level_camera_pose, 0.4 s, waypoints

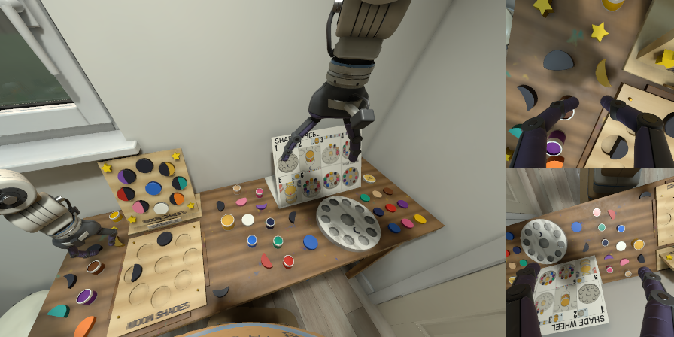R 145 231 284, 0 100 0, -100 0 1, 126, tips 0 -74 146, 0 74 147. L -484 560 219, -5 100 7, 77 0 64, 28, tips 0 23 146, 0 -22 146. Base. Camera 621, 0 69 73, 100 0 0
R536558321500600500400500501126t500500500i500500500 L379640305495600507577500564028t500500500i500500500 B500500500

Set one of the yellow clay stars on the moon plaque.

L347644321482598509544500590028
